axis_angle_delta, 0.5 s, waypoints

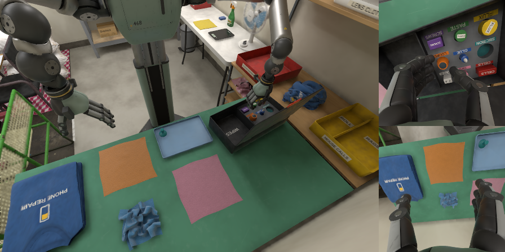R 515 -324 356, 0 0 -100, 0 100 0, 126, tips 0 -75 145, 23 74 147, 0 74 147, -23 74 147. L 478 441 143, 1 -3 -100, 20 98 -3, 30, tips 0 25 145, 23 -23 147, 0 -23 147, -23 -23 147. Base. Camera 955 -128 820, -55 21 -81, 35 94 0

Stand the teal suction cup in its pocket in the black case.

right position: 0.0 -0.1 0.0; rotation: 0.98 -0.19 0.00 0.1
left position: -3.9 -19.9 -0.2; rotation: 0.05 0.03 -1.00 12.8; gripper: 3.1; thumb: 0.0 0.0 0.0; index: 0.0 0.0 0.0; middle: 0.0 0.0 0.0; ring: 0.0 0.0 0.0
base: 0.0 0.0 0.0
